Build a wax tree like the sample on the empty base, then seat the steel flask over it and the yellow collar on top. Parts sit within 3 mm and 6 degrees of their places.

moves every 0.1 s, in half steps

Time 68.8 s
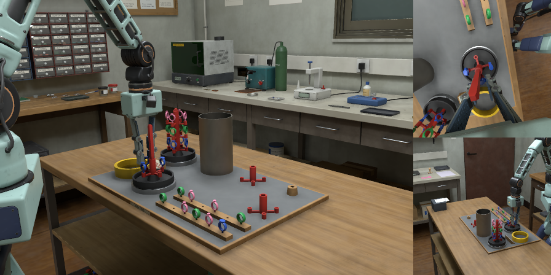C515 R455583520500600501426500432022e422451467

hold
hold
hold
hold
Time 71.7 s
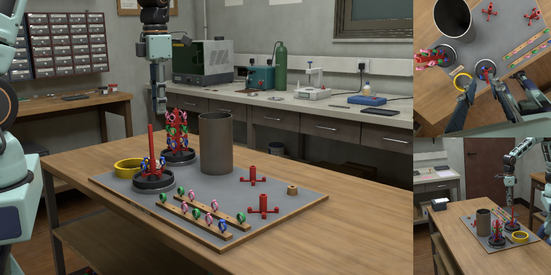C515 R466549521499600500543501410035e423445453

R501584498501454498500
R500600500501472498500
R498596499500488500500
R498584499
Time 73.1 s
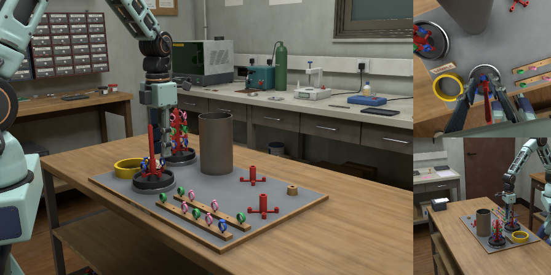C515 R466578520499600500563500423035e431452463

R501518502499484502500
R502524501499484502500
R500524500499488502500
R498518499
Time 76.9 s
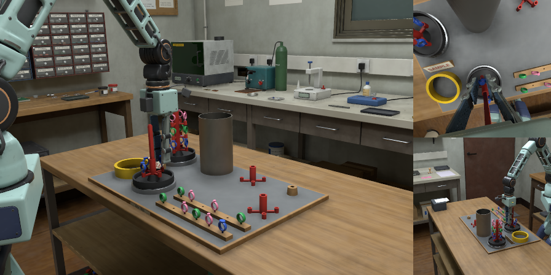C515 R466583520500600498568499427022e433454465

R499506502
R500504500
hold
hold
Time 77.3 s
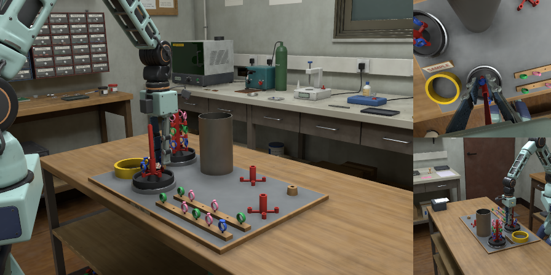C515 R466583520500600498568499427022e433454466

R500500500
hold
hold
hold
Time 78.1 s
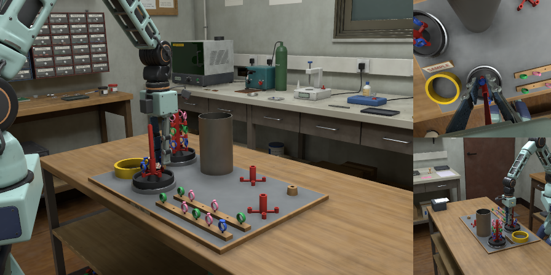C515 R466583520500600498568499427022e433454466

hold
hold
hold
hold
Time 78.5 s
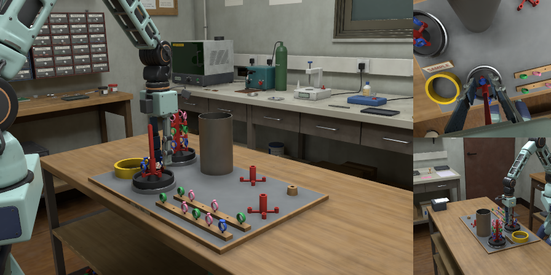C515 R466583520500600498568499427035e433454466

hold
hold
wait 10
R502500501499504504500
R502502501498508508500
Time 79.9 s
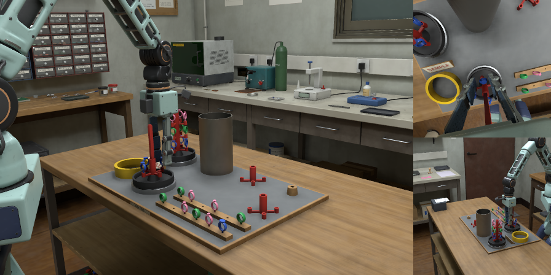C515 R466583521499600498568499426035e434455466

hold
hold
hold
hold
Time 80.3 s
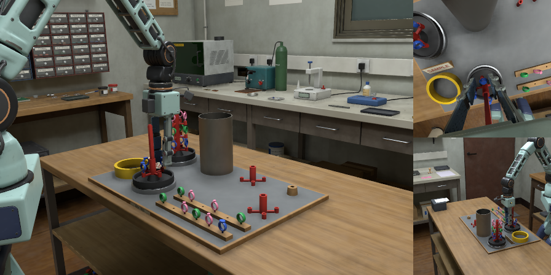C515 R466584521496600497566500425035e435455466

hold
hold
R500500500500500500487
hold
hold
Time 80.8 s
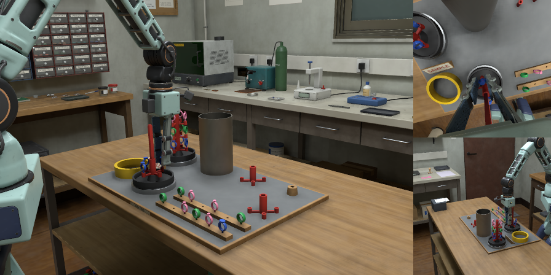C515 R466584521496600497566500425022e435455466

hold
hold
hold
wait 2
R500494500
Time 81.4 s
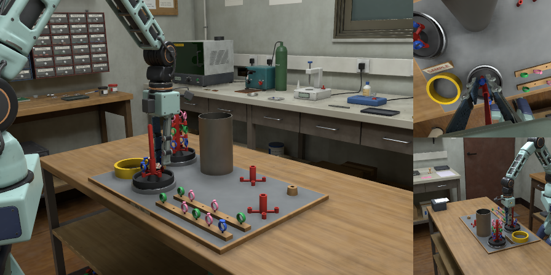C515 R466584521496600497566500425022e435455466

R500490500
R500488500
R500490500
R500494500
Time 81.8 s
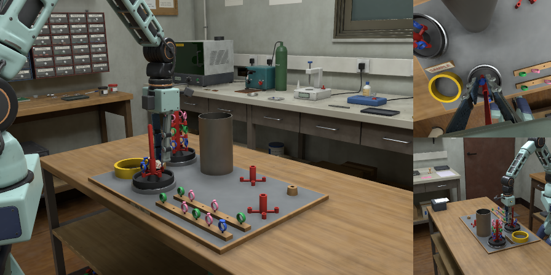C515 R466581521497600498566500425022e434455465

R500496500
R498496499504498495500
R499496498505496491500
R497496497
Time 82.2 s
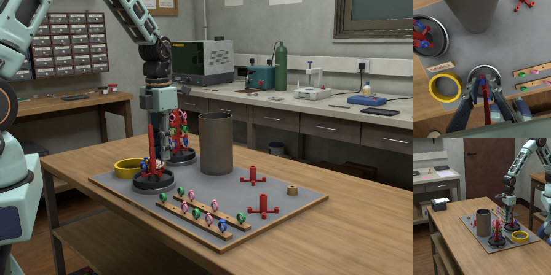C515 R466580520500600500567500426022e432453464

hold
hold
hold
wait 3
R502504501
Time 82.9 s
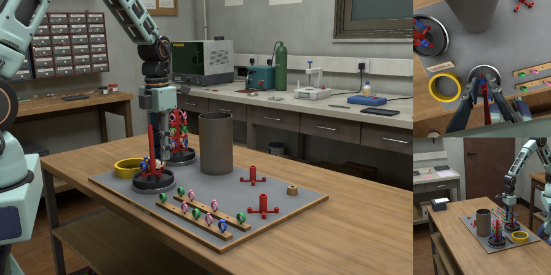C515 R466580520500600500567499426022e432453464

R502510501
R500512500500498500500
R498510499
R500508500
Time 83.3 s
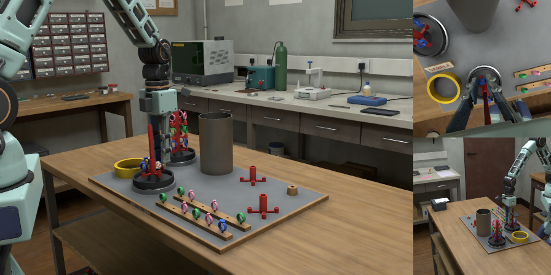C515 R466582520500600500568499426022e433453464

R500506500
R500504500
hold
R500502500
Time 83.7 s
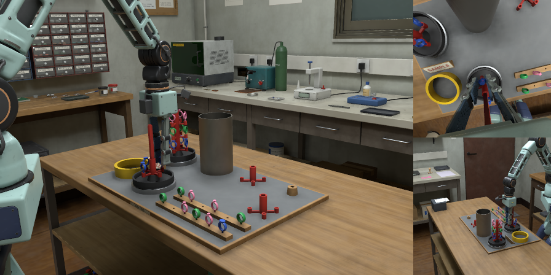C515 R466583520500600500568499426022e433454465

hold
hold
hold
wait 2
R500500500500500500513
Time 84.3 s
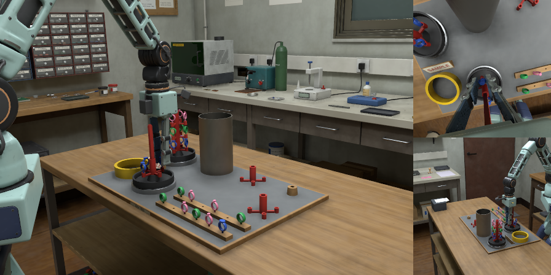C515 R466584520500600500568499426022e433454465

hold
hold
hold
hold
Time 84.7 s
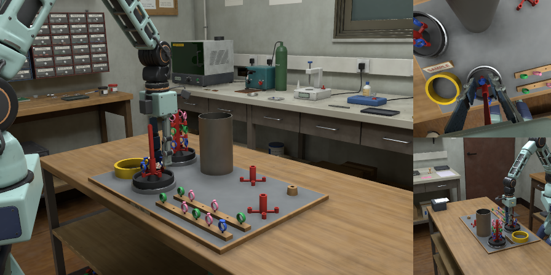C515 R466584520500600500568499426035e433454465

hold
hold
hold
hold
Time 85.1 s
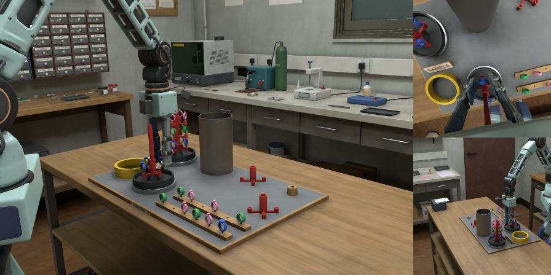C515 R466584520500600500568499426035e433454465

hold
hold
hold
R500484500
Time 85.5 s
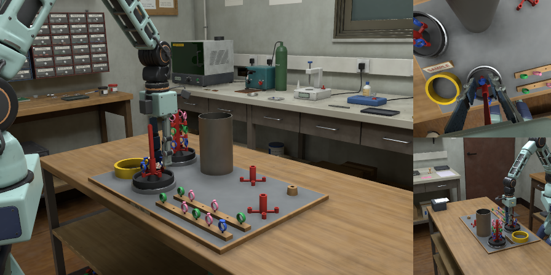C515 R466584520500600500568499426035e433454465

R504464499
R518450497
R536450490500500500494
R560470474
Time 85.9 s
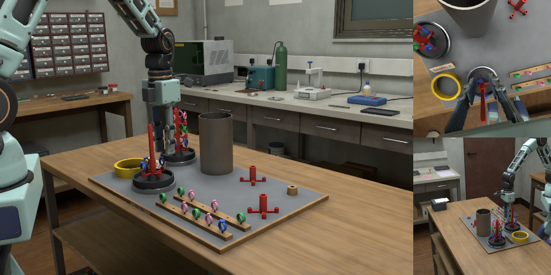C515 R470574519501600500568499426033e432451461

R577494454
R577510425
R564514398
R549514385
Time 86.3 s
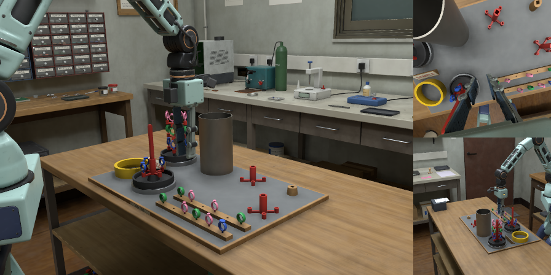C515 R486575504500600500568500426029e437451455

R542514381
R538516382500500500500
R537514378
R537514379
